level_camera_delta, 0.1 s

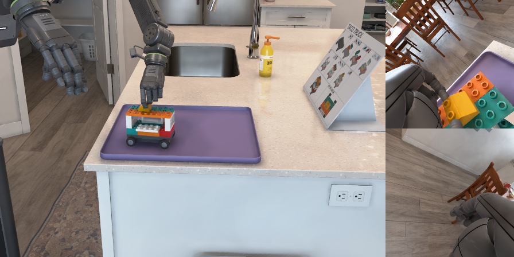R -221 250 779, 0 100 0, 76 0 -64, 81, tips 13 -10 103, 18 89 104, 3 90 105, -11 90 102, -24 88 86. L -121 474 1256, 1 100 2, 16 -2 99, 16, tips 15 -19 91, 14 -58 92, 5 -38 53, -8 -34 48, -18 -34 43. Base. Camera 588, 0 40 92, 100 -1 0

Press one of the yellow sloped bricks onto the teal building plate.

R500500500 L501504500500500500485t501491497i502511496m500500500r500499500l500500500 B500500500
